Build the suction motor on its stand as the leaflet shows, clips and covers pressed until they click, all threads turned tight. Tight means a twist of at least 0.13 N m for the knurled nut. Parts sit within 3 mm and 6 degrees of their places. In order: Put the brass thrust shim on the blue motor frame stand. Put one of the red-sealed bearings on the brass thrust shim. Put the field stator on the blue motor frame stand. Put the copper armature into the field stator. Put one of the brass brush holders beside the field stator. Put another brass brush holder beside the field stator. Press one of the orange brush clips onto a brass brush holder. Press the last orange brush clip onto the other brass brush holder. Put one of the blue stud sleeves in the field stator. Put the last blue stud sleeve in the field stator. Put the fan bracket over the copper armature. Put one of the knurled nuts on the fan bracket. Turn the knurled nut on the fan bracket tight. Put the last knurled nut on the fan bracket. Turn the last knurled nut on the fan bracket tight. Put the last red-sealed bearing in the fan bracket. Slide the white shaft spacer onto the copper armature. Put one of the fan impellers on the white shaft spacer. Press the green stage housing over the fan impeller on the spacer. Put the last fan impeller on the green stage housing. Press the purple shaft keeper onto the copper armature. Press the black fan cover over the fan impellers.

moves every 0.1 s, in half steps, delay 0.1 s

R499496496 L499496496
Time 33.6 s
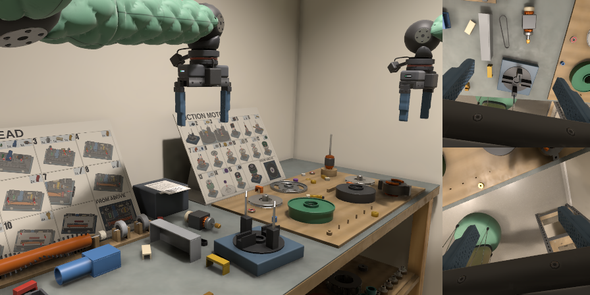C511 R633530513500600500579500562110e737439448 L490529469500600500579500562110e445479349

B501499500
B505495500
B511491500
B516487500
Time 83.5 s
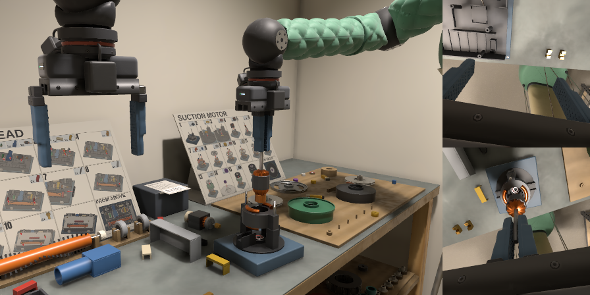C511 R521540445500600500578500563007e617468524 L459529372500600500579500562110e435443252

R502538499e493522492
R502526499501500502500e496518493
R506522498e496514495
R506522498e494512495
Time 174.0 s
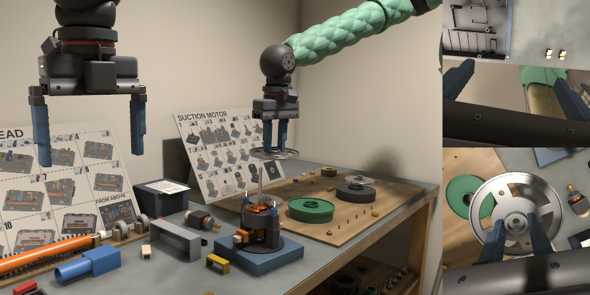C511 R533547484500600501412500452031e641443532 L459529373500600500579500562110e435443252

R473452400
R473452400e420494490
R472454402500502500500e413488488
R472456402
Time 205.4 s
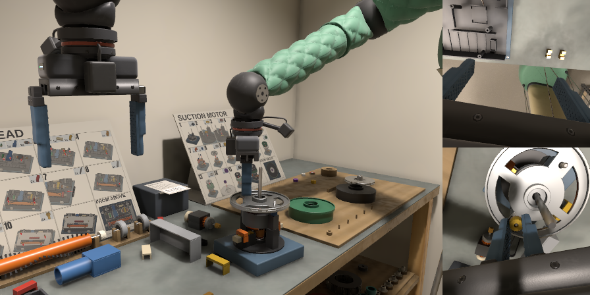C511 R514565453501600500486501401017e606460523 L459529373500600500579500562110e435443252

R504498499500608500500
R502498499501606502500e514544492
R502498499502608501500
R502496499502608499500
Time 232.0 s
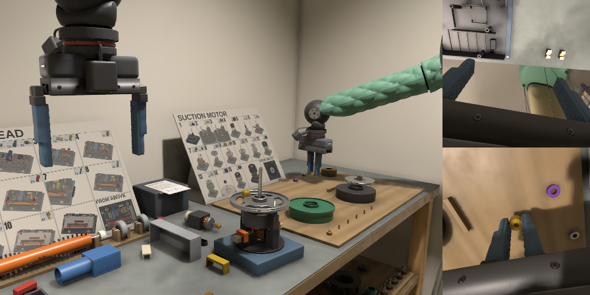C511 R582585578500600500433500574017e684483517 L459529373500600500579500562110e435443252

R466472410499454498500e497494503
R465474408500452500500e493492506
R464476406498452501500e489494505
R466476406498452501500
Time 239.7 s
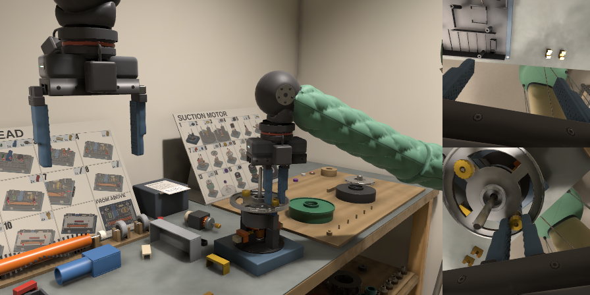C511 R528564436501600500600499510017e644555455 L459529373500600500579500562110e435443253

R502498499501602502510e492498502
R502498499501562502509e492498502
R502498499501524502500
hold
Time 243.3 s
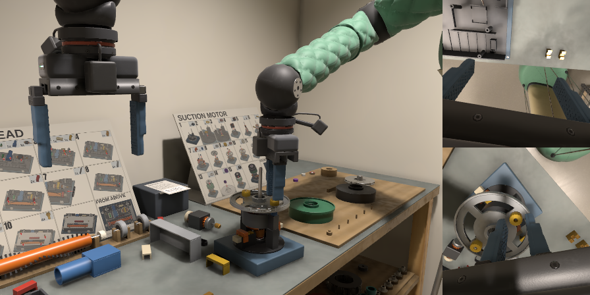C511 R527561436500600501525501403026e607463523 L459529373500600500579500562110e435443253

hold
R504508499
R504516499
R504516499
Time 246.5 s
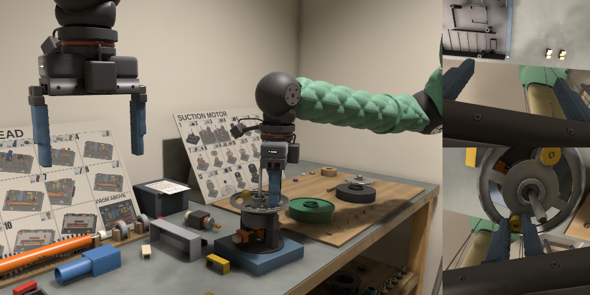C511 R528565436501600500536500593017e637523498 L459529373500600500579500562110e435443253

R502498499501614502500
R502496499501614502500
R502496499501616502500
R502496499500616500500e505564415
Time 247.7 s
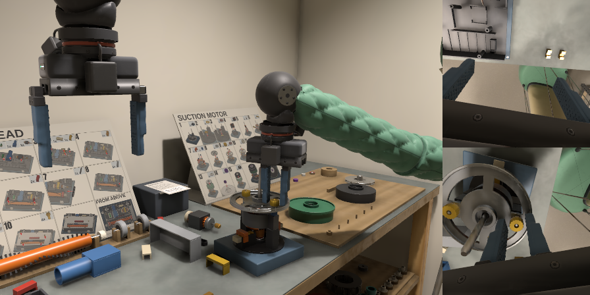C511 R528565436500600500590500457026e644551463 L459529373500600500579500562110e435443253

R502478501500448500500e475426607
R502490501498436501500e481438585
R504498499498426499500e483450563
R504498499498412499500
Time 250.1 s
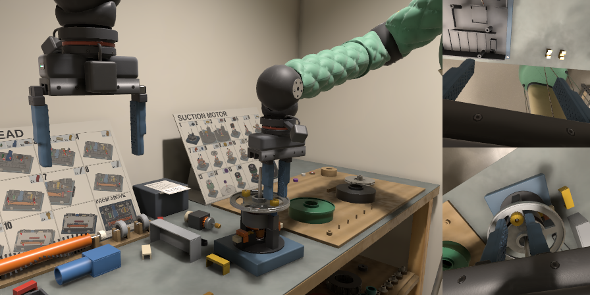C511 R528562436500600501420500440026e616478521 L459529373500600500579500562110e435443253

R502496499499392498500
R502496499500392500500
R504498499498392501500
R504496499498390501500
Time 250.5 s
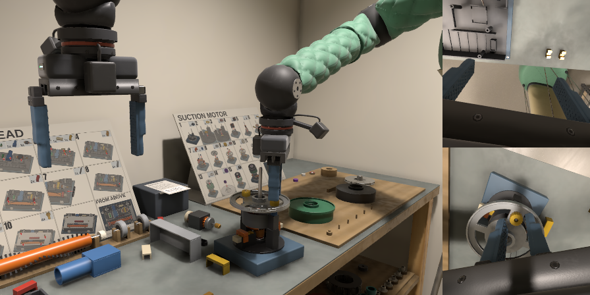C511 R527562436500600501486501401026e608465523 L459529373500600500579500562110e435443253

R504496501500400500500
R502496499500434500500
hold
hold
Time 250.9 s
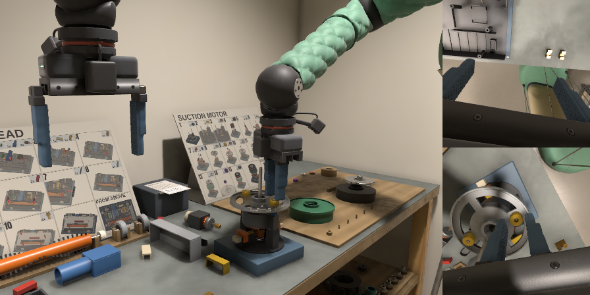C511 R527562436500600500543500410026e603455523 L459529373500600500579500562110e435443253

R504498501
hold
hold
R504506499
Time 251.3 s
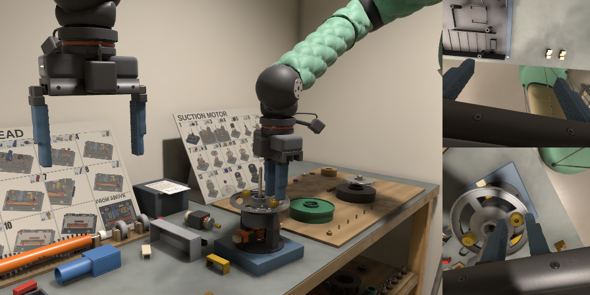C511 R528562436500600500542500409026e603455523 L459529373500600500579500562110e435443253

R504514499
R504514499
R502510499
hold
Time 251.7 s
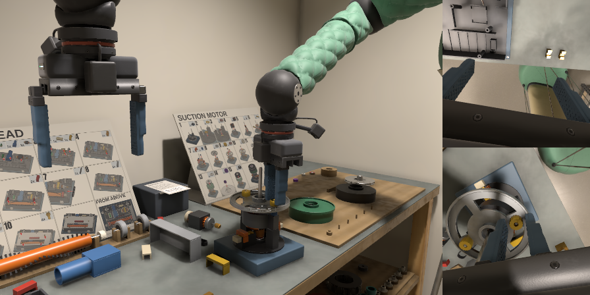C511 R528564436500600500542500409026e603457523 L459529373500600500579500562110e435443253

hold
R504498499500500500474
hold
hold
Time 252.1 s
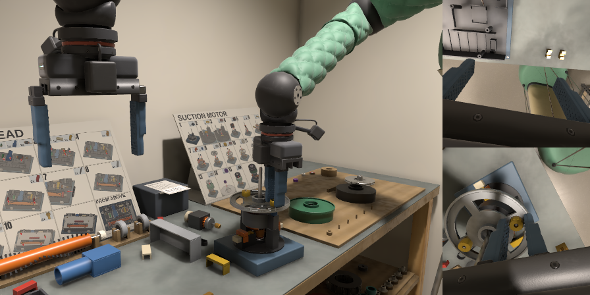C511 R528565436501600500542500409018e602457523 L459529373500600500579500562110e435443253

hold
R504498499500506500500
R504498499500544500500
R504496499500584500500
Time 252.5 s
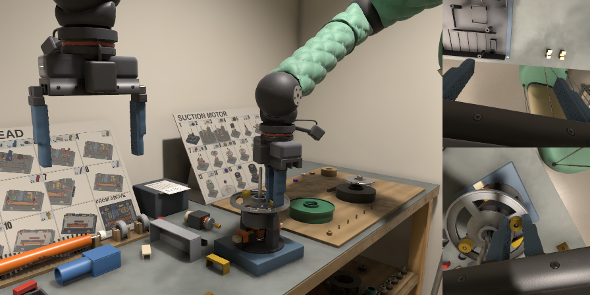C511 R528565436501600500538500407017e603458523 L459529373500600500579500562110e435443253

R504496499501606502500
R504496499501608502500
R502496499500610500500
R502496499500612500500
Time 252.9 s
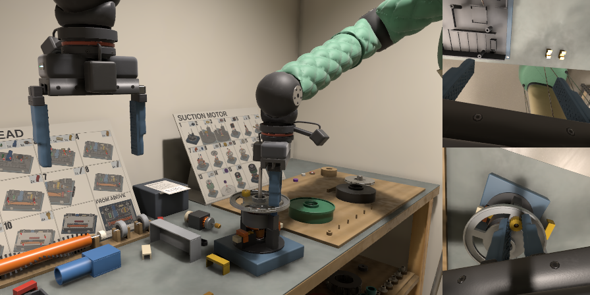C511 R528565436500600500464500407017e610468522 L459529373500600500579500562110e435443252

R502496499500608500500e526552488
R502496499501608502500
R502496501501608502500
R504496501500610500500
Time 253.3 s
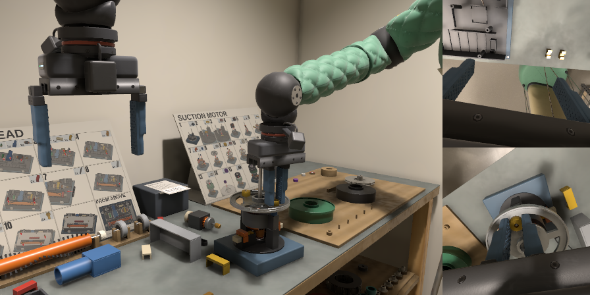C511 R528565436500600500409500460017e617480520 L459529372500600500579500562110e435443252

R504496501500610500500
R504498501500610500500
R504498501500610500500
R504498501500610500500e519556472
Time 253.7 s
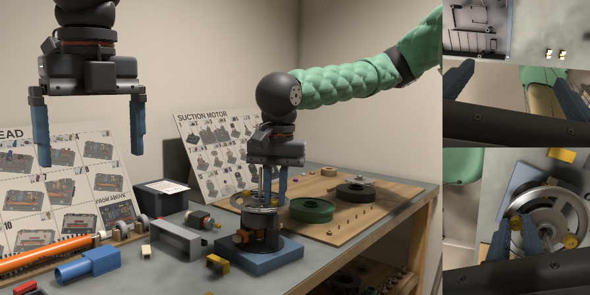C511 R528565436500600500408500538017e624493516 L459529372500600500579500562110e435443253

R504498501502610499500
R504498501502610499500
R504498499500610500500
R504498499500608500500
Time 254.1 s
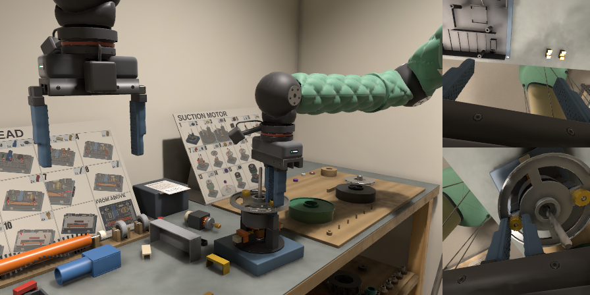C511 R527565436501600500463500593017e630505510 L459529372500600500579500562110e435443253

R504498499500608500500e515556460
R504498499500610500500
R504498499501610502500
R504496499501608502500
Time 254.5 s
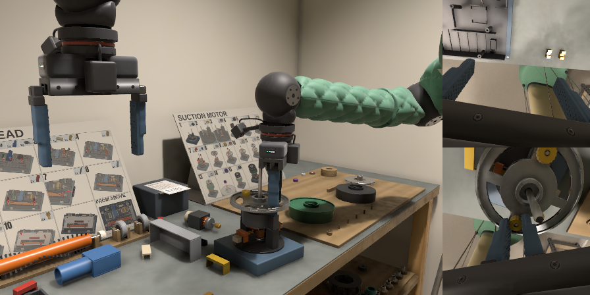C511 R528565436501600500540500592017e635518501 L459529373500600500579500562110e435443253

R504496499500610500500e513560444
R504496499500608500500
R504496499500608500500
R504496499500610500500
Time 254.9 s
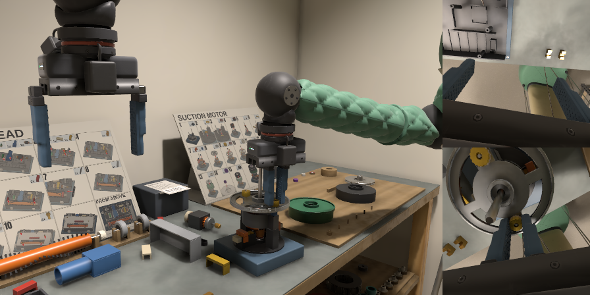C511 R528565436500600500593499536017e640531490 L459529372500600500579500562110e435443253

R504496499500610500500e505560426
R504496499500604500510
R504498499500566500509
R504498499500524500500
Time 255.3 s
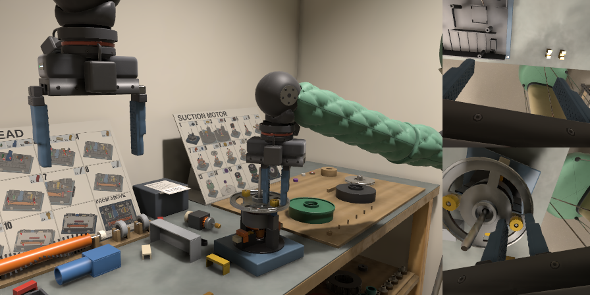C511 R528565436501600500593499462027e643543474 L459529372500600500579500562110e435443253

hold
R500496500501496502500e488494510
R499486498501482502500e480466547
R501474498500466500500e471434587
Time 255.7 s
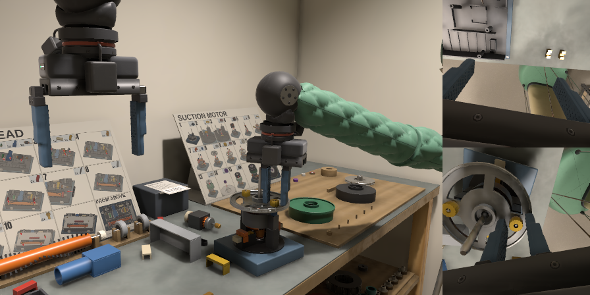C511 R528565436500600500592500460026e643545472 L459529373500600500579500562110e435443253

R502478501500450500500e470420596
R504490501500438500500e476436574
R504496499498428499500e480450554
R503496497498414499500
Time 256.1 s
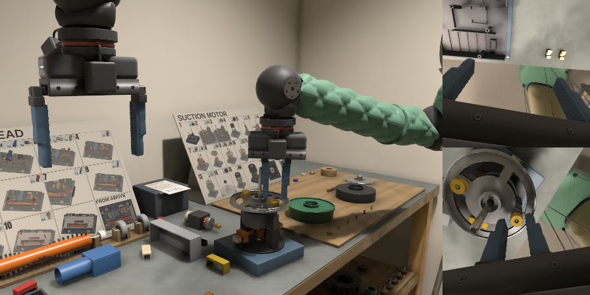C511 R528562436500600501600500498026e639532489 L459529373500600500579500562110e435443253

R502496499498402501500
R502498499500394500500e474436555
R504498499500392500500
R504496501498394499500
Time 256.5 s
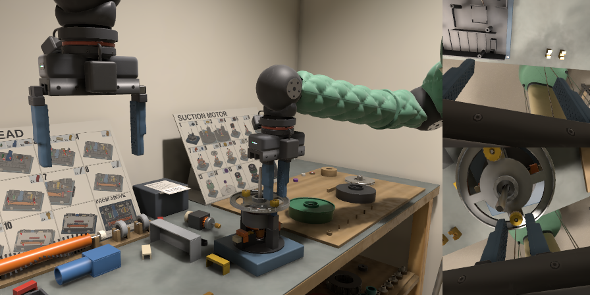C511 R528562436500600501577499563026e636520499 L459529372500600500579500562110e435443253

R504496501498392499500
R502496499500392500500e466438541
R501498498500394500500
R502496499499394498500
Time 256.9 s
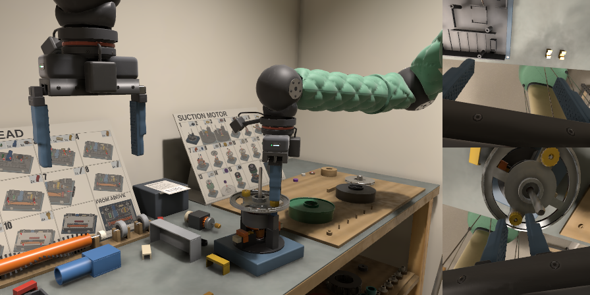C511 R528562436500600501510499599026e631508508 L459529373500600500579500562110e435443253

R502496499498398499500e477458521
R504496499498400501500
R504498499500396500500
R504498501500394500500
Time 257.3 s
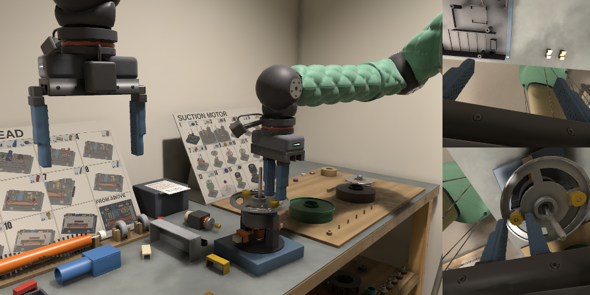C511 R528562436500600500440500580026e626498514 L459529373500600500579500562110e435443253

R502496499499392498500
R502496499500394500500
R502496499500394500500
R504498501500394500500
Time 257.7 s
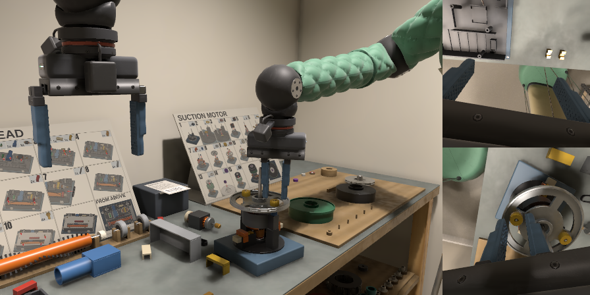C511 R528562436500600501401500514026e620486518 L459529373500600500579500562110e435443253

R504496499499394498500
R504496499498394499500
R502496499498392501500e461440509
R502498501500394500500
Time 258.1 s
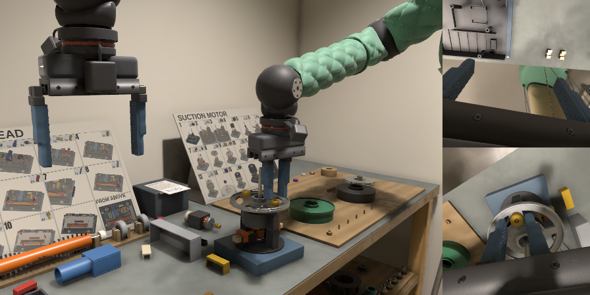C511 R528562436501600500420501441026e614475522 L459529373500600500579500562110e435443253

R502496499500392500500
R502498499500392500500
R504496499500394500500
R504496499499394498500
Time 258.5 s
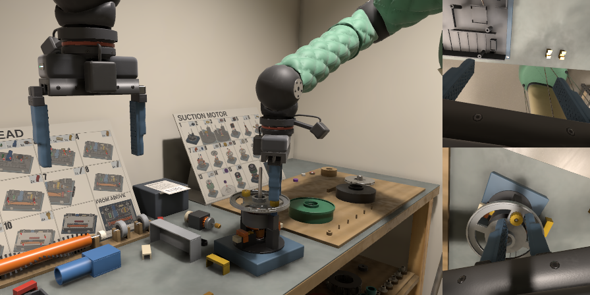C511 R528562436500600501485501401026e607462523 L459529373500600500579500562110e435443253

R502496499498392499500
R502498501498424501500
R504498501500466500500
hold
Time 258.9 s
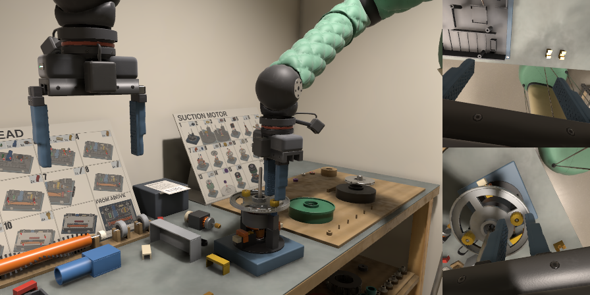C511 R528562436500600500546500411026e601452523 L459529373500600500579500562110e435443253

hold
R502506499
R502514499
R502516499
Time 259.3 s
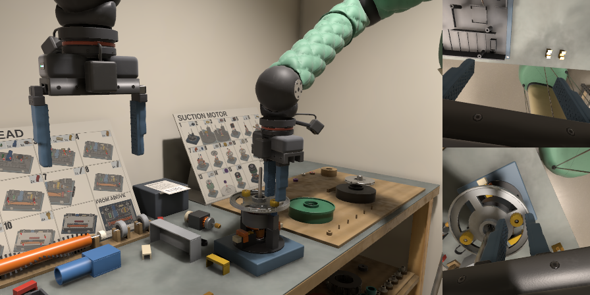C511 R528563436501600500547500412026e600452523 L459529373500600500579500562110e435443253

R504510499
hold
hold
R502496499500500500474
hold
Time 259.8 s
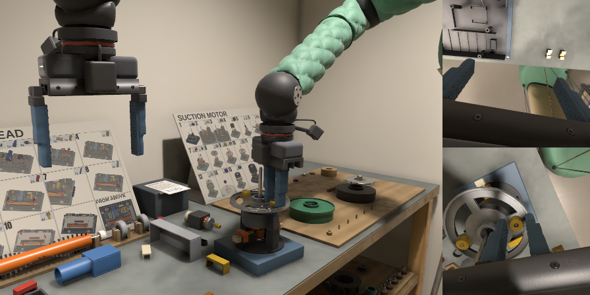C511 R528565436501600500547500412026e600454522 L459529373500600500579500562110e435443253

hold
hold
R504498499500508500500
R504498499501544502500
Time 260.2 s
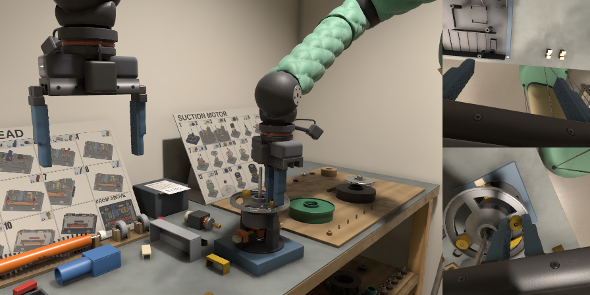C511 R527565436501600500547500412017e600454522 L459529373500600500579500562110e435443253

R504498499501584502500
R504498499500606500500
R504498499500612500500
R504498499501608502500
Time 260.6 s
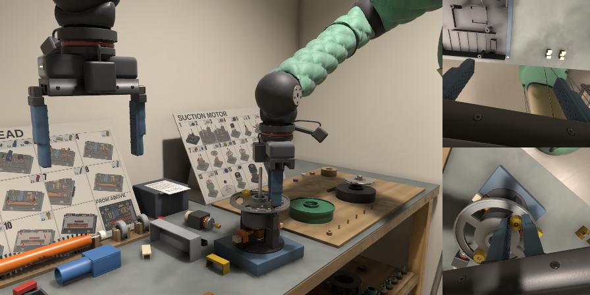C511 R527565436501600500498500400017e605462523 L459529373500600500579500562110e435443253

R504498499501608502500e529556492
R504498499500610500500
R504498499500610500500
R504498499500610500500
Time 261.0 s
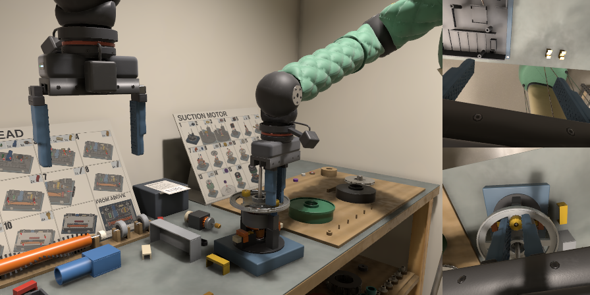C511 R528565436500600501427501432017e613474522 L459529372500600500579500562110e435443252

R504498499500608500500
R504498499500612500500
R504498499501612502500e525556480
R504498499501610502500
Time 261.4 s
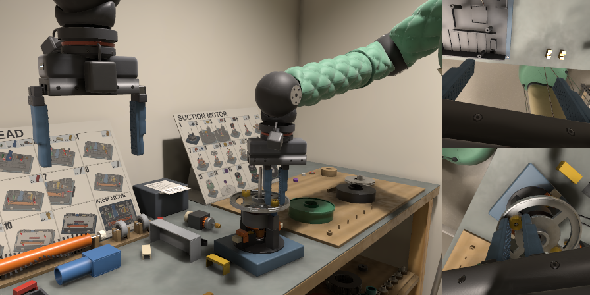C511 R528565436501600500400501505017e620487518 L459529373500600500579500562110e435443253

R504498499500612500500
R502498499500610500500
R502498499500608500500
R502498499501610502500
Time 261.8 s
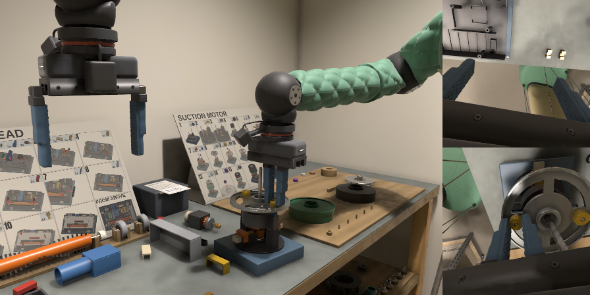C511 R528565436501600501434500575017e626499513 L459529373500600500579500562110e435443253

R502498499501610502500e522556467
R502498499501610502500
R502498499500610500500
R502498499501610502500
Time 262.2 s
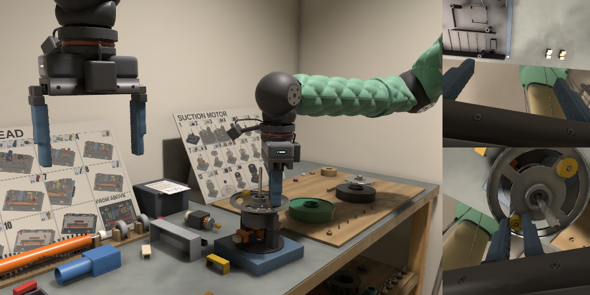C511 R528565436501600501508499600017e632511506 L459529372500600500579500562110e435443253

R502498499501610502500e518560453
R502498499501612502500
R502498499501610502500
R502498499501610502500e513562438
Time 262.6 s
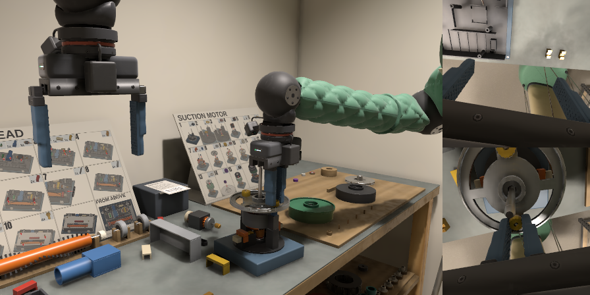C511 R528565436501600500577499563017e637524496 L459529372500600500579500562110e435443253

R502498499501612502500
R502498499501610502500
R502498499501602502510e507556429
R504498499501566502509
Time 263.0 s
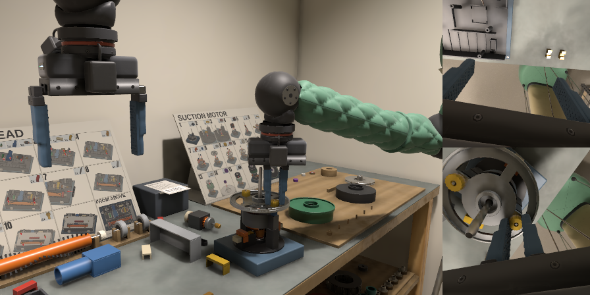C511 R528565436501600500599499488017e641538482 L459529372500600500579500562110e435443253

hold
R502498499
R500496500500496500500
R502484499500484500500e480466545
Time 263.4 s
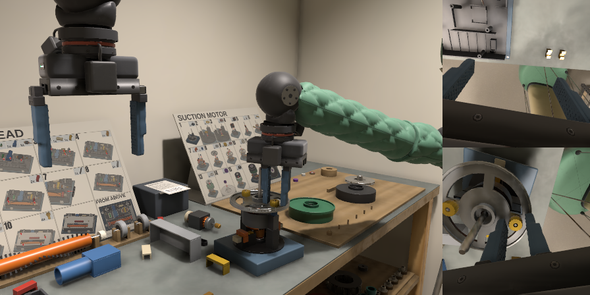C511 R528565436500600501592500460026e643542476 L459529373500600500579500562110e435443253

R501474498500466500500e469430586
R502478501500448500500e469418594
R504490501498436501500e474432570
R504498501498428499500e480448552
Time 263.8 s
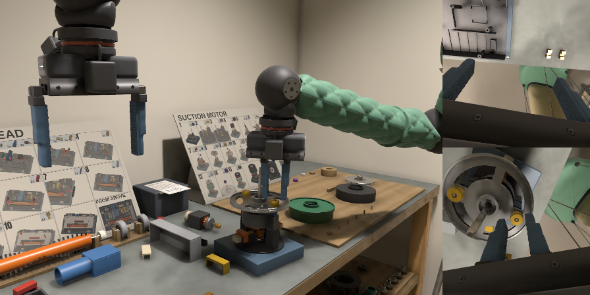C511 R527562436500600501598500480026e639531489 L459529373500600500579500562110e435443253

R504498499498416499500
R504496499500404500500
R504496499500394500500e473438550
R502498499499392498500
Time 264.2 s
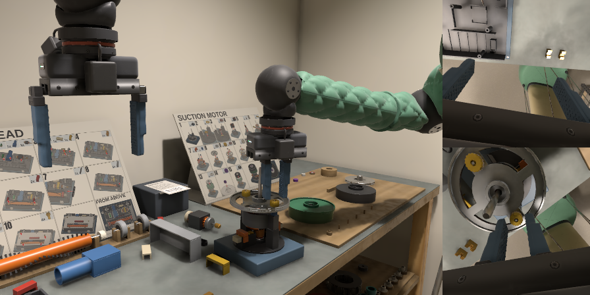C511 R528562436500600501592499540026e635520499 L459529373500600500579500562110e435443253

R502498501498392499500
R504498499498392499500e472438539
R504496499498392501500
R502496499500392500500
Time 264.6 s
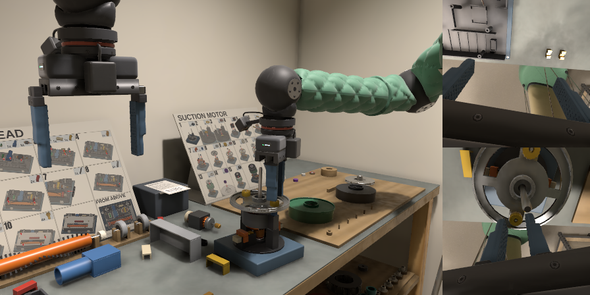C511 R528562436501600501537499593026e630507509 L459529373500600500579500562110e435443253

R502496499500394500500e475458522
R502496499500398500500
R504496499498400499500
R504496499499394498500
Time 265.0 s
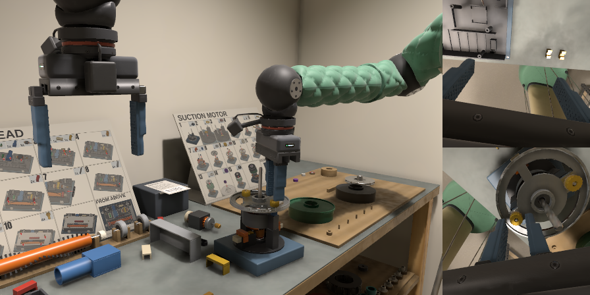C511 R528562436500600501463499593026e626497514 L459529373500600500579500562110e435443253

R502498501500396500500
R502498499500392500500
R504498499498394499500
R502496499500392500500e463440517
